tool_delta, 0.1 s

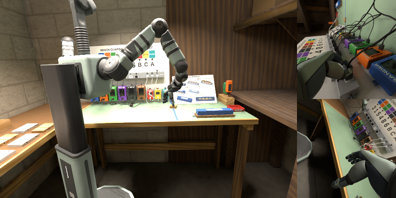R 114 271 905, -1 100 0, -53 -1 85, 76, tips 13 -5 104, 18 83 105, 3 84 105, -10 84 102. L -551 163 1514, 4 75 66, -100 0 7, 0, tips 13 -35 103, 19 -42 104, 6 -48 103, -9 -35 48. Base. Camera 447, -1 25 97, 100 5 0

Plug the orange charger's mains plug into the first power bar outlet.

R499503500500500500500t500500500i500500500m500500500r500500500 L490504507499498499500t500496498i500502499m499504500r500499499 B500500500
